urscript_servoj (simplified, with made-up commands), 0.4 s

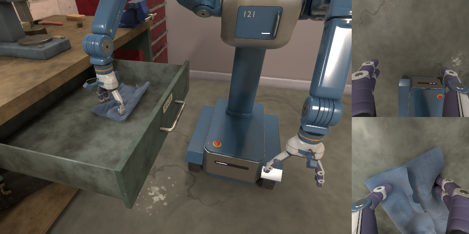R joints 132 40 83 146 46 -72, 538 -472 645, 1 2 -100, -43 -90 -2, 87, tips 0 -46 145, 12 57 147, -12 60 146. L joints 113 -7 82 6 -26 92, 589 176 540, 5 -1 -100, 1 -100 1, 126, tips 0 75 145, 12 -74 147, -12 -74 147. Torso joints 484. Camera 1103 -30 1085, -76 -26 -59, -30 95 -3
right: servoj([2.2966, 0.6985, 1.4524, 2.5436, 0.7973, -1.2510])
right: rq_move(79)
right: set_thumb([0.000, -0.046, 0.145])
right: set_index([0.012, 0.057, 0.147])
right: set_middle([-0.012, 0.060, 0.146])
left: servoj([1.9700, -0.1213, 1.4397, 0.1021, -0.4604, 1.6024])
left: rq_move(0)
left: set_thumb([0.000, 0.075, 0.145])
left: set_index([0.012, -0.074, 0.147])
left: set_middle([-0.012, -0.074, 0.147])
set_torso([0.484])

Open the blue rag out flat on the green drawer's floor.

right: servoj([2.2856, 0.6797, 1.4532, 2.5710, 0.7869, -1.2552])
right: rq_move(101)
right: set_thumb([0.000, -0.057, 0.146])
right: set_index([0.012, 0.056, 0.147])
right: set_middle([-0.012, 0.056, 0.147])
left: servoj([1.9688, -0.1221, 1.4367, 0.1005, -0.4629, 1.6048])
